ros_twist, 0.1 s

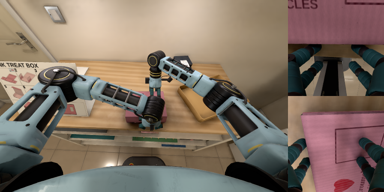R 477 -61 62, -29 -1 -96, -96 -1 29, 81, tips 19 -53 131, 19 44 132, -19 45 132, -19 -53 131. L 313 -31 39, 12 0 -99, 1 -100 0, 46, tips 19 32 131, 19 -31 131, -19 -31 131, -19 31 131. Base. Head 0 54. Camera 127 0 557, 58 0 -82, 0 -100 0

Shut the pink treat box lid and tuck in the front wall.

right_twist: {linear: {x: 0.000, y: 0.000, z: 0.000}, angular: {x: 0.00, y: 0.00, z: 0.00}}
right_gripper: {position: 0.083}
right_thumb: {thumb_x: 0.000, thumb_y: 0.000, thumb_z: 0.000}
right_index: {index_x: 0.000, index_y: 0.000, index_z: 0.000}
right_middle: {middle_x: 0.000, middle_y: 0.000, middle_z: 0.000}
right_ring: {ring_x: 0.000, ring_y: 0.000, ring_z: 0.000}
left_twist: {linear: {x: 0.006, y: 0.004, z: 0.020}, angular: {x: 0.00, y: 0.00, z: 0.00}}
left_gripper: {position: 0.047}
left_thumb: {thumb_x: 0.000, thumb_y: 0.000, thumb_z: 0.000}
left_index: {index_x: 0.000, index_y: 0.000, index_z: 0.000}
left_middle: {middle_x: 0.000, middle_y: 0.000, middle_z: 0.000}
left_ring: {ring_x: 0.000, ring_y: 0.000, ring_z: 0.000}
cmd_vel: {linear: {x: 0.000, y: 0.000}, angular: {z: 0.00}}
head: {pan: 0.00, tilt: 0.00}
